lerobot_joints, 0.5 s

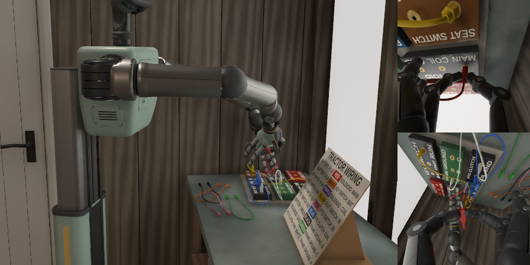R joints 90 -9 -104 66 -37 13 -33, 532 303 214, 1 64 -77, -91 -32 -28, 5, tips 0 -14 129, 23 86 141, 0 9 131, -23 87 141. L joints 77 71 -107 61 -42 17 -7, 552 640 70, 35 -8 -93, 8 100 -6, 4, tips 0 13 143, 23 -78 145, 0 -9 145, -23 -78 145. Torso joints 858. Base. Camera 517 -1368 606, -15 97 -19, 99 16 1
{"right_j1.pos": 89.6, "right_j2.pos": -9.1, "right_j3.pos": -104.1, "right_j4.pos": 66.1, "right_j5.pos": -37.1, "right_j6.pos": 12.8, "right_j7.pos": -32.7, "right_grip.pos": 4, "right_thumb_x.pos": 0.0, "right_thumb_y.pos": -13.9, "right_thumb_z.pos": 128.6, "right_index_x.pos": 23.0, "right_index_y.pos": 86.3, "right_index_z.pos": 140.9, "right_middle_x.pos": 0.0, "right_middle_y.pos": 9.2, "right_middle_z.pos": 131.2, "right_ring_x.pos": -23.0, "right_ring_y.pos": 86.8, "right_ring_z.pos": 140.7, "left_j1.pos": 77.2, "left_j2.pos": 71.4, "left_j3.pos": -106.8, "left_j4.pos": 60.6, "left_j5.pos": -41.7, "left_j6.pos": 16.9, "left_j7.pos": -6.8, "left_grip.pos": 3, "left_thumb_x.pos": 0.0, "left_thumb_y.pos": 13.0, "left_thumb_z.pos": 142.9, "left_index_x.pos": 23.0, "left_index_y.pos": -78.2, "left_index_z.pos": 144.6, "left_middle_x.pos": 0.0, "left_middle_y.pos": -8.5, "left_middle_z.pos": 145.4, "left_ring_x.pos": -23.0, "left_ring_y.pos": -78.0, "left_ring_z.pos": 144.8, "t1.pos": 857.8, "forward.pos": 0.0, "left.pos": 0.0, "turn_left.pos": 0.0}

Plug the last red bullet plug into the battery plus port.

{"right_j1.pos": 89.7, "right_j2.pos": -8.9, "right_j3.pos": -104.0, "right_j4.pos": 66.3, "right_j5.pos": -37.2, "right_j6.pos": 12.7, "right_j7.pos": -32.6, "right_grip.pos": 0, "right_thumb_x.pos": 0.0, "right_thumb_y.pos": -11.0, "right_thumb_z.pos": 126.9, "right_index_x.pos": 23.0, "right_index_y.pos": 86.2, "right_index_z.pos": 140.9, "right_middle_x.pos": 0.0, "right_middle_y.pos": 6.0, "right_middle_z.pos": 129.3, "right_ring_x.pos": -23.0, "right_ring_y.pos": 86.7, "right_ring_z.pos": 140.8, "left_j1.pos": 77.4, "left_j2.pos": 71.6, "left_j3.pos": -106.7, "left_j4.pos": 61.1, "left_j5.pos": -42.3, "left_j6.pos": 16.6, "left_j7.pos": -6.9, "left_grip.pos": 0, "left_thumb_x.pos": 0.0, "left_thumb_y.pos": -11.9, "left_thumb_z.pos": 129.4, "left_index_x.pos": 23.0, "left_index_y.pos": -77.9, "left_index_z.pos": 144.8, "left_middle_x.pos": 0.0, "left_middle_y.pos": 29.1, "left_middle_z.pos": 118.9, "left_ring_x.pos": -23.0, "left_ring_y.pos": -77.7, "left_ring_z.pos": 144.9, "t1.pos": 857.4, "forward.pos": 0.1, "left.pos": 0.0, "turn_left.pos": 0.0}
